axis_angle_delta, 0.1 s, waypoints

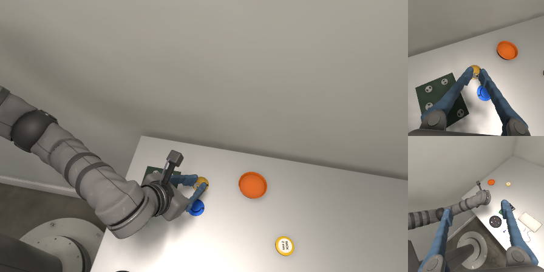R 420 -88 420, 45 62 -65, 75 -66 -10, 124. L 645 147 36, 47 51 -72, 74 -67 0, 15. Camera 660 -134 685, 0 55 -83, 100 4 2

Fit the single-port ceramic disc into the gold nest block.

right position: 0.0 0.0 0.0
left position: 0.2 0.7 -0.7; rotation: -0.73 0.68 0.03 0.4; gripper: 1.0
